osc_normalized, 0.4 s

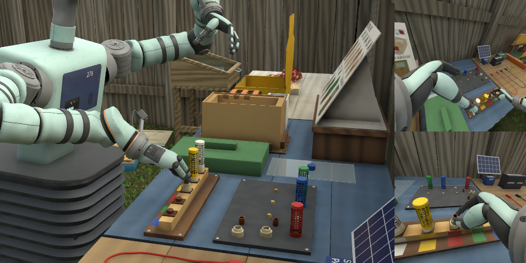R 505 -179 920, 30 57 -76, 91 -40 6, 1, tips 13 30 104, 13 51 105, 6 37 60. L 481 87 1185, -9 -78 -62, -99 2 13, 81, tips 13 10 103, 18 -89 104, 3 -89 105. Base. Camera 926 -1178 1351, -35 89 -29, 93 36 0

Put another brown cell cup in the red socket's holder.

[-0.002, -0.004, -0.044, 0.000, 0.000, 0.000, 0.99, 0.000, 0.000, 0.000, 0.000, 0.000, 0.000, 0.000, 0.000, 0.000, 0.000, 0.000, 0.000, 0.000, 0.000, 0.000, -1.00, 0.000, 0.000, 0.000, 0.000, 0.000, 0.000, 0.000, 0.000, 0.000, 0.000, 0.000, 0.000]
